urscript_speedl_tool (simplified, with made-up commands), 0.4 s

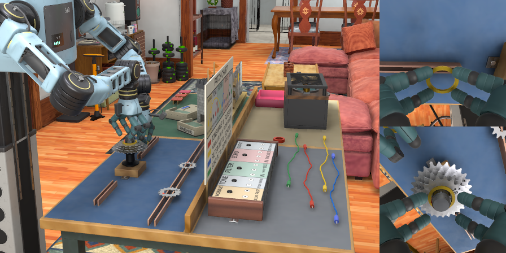R -196 543 1674, 0 100 0, 74 0 -67, 37, tips 19 -27 112, 19 27 111, -19 26 111, -19 -26 111. L -172 620 1829, 0 100 1, -22 0 -97, 24, tips 19 20 109, 19 -20 109, -19 -21 109, -19 20 109. Base. Camera 1482, 0 29 96, 100 1 0

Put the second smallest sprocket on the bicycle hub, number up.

right: speedl(in_tool([-0.065, 0.213, -0.005, 0.00, 0.00, -0.43]), a=5)
right: rq_move(168)
right: set_thumb([0.000, 0.000, 0.000])
right: set_index([0.000, -0.003, -0.001])
right: set_middle([0.000, 0.000, 0.000])
right: set_ring([0.000, 0.000, 0.000])
left: speedl(in_tool([0.000, 0.000, 0.000, 0.00, 0.00, 0.00]), a=5)
left: rq_move(235)
left: set_thumb([0.000, 0.000, 0.000])
left: set_index([0.000, 0.000, 0.000])
left: set_middle([0.000, 0.000, 0.000])
left: set_ring([0.000, 0.000, 0.000])
set_base([0.000, 0.000, 0.000])
